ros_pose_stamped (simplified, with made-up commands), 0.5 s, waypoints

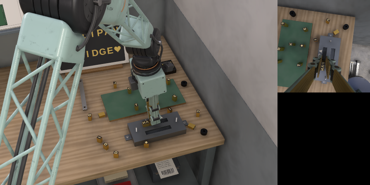R 787 145 60, 9 -6 -99, -59 -81 0, 15. Base. Camera 30 -366 1077, 57 43 -70, 59 -81 -1
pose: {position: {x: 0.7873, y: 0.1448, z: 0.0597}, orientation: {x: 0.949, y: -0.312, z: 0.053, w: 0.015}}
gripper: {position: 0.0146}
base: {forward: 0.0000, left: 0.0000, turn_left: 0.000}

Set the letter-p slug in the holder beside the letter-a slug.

pose: {position: {x: 0.7864, y: 0.1463, z: 0.0532}, orientation: {x: 0.949, y: -0.312, z: 0.052, w: 0.012}}
gripper: {position: 0.0000}
base: {forward: 0.0000, left: 0.0001, turn_left: 0.000}
